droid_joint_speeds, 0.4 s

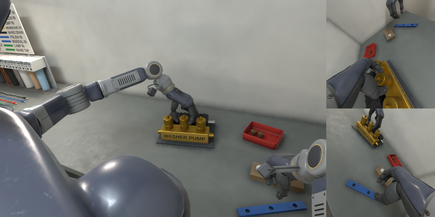R joints 84 61 -70 103 78 -79 -23, 447 -339 96, 0 0 -100, 84 54 0, 28, tips 15 26 125, 24 68 126, 7 69 126, -10 41 66, -22 39 59. L joints 17 81 -76 52 99 -68 -45, 617 27 105, 0 0 -100, -27 96 0, 38, tips 14 -20 124, 24 -74 125, 6 -74 125, -10 -42 56, -22 -42 51. Torso joints 587. Base. Camera -1 -334 594, 69 51 -51, 54 -84 -11

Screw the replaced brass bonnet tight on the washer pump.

[0.00, 0.00, 0.00, 0.00, 0.00, 0.00, 0.00, 0.71, 0.000, 0.000, 0.000, 0.000, 0.000, 0.000, 0.000, 0.000, 0.000, 0.000, 0.000, 0.000, 0.000, 0.000, 0.000, 0.20, 0.19, -0.47, 0.76, -0.95, 0.49, 2.41, 0.55, 0.002, 0.008, 0.000, 0.000, 0.000, 0.000, 0.000, -0.005, 0.000, 0.000, 0.002, 0.015, -0.002, 0.003, 0.011, 0.002, 0.000, 0.000, 0.000]
